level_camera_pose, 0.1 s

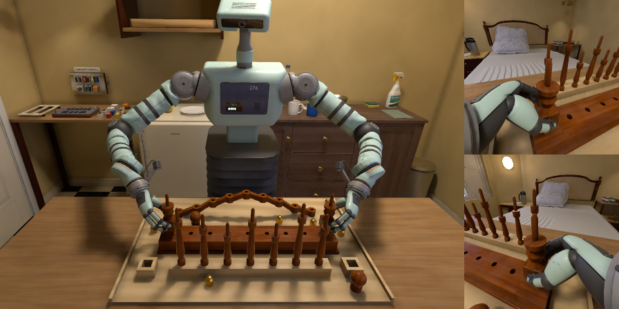R -178 517 647, 69 72 0, 0 0 -100, 31, tips 14 16 105, 20 59 105, 5 59 105. L 283 517 653, -71 70 0, -1 0 100, 31, tips 13 -16 104, 20 -60 106, 6 -60 105. Base. Camera 611, 0 42 91, 100 -1 0
R455629412569572500500500400031t500500500i500500500m500500500 L571629413429570500499500600031t500500500i500500500m500500500 B500500500

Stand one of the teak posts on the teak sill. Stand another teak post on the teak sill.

R455630412570572500500500400016t501521495i499490497m500491497 L571630413429570500499500600016t501479495i499511498m499509497
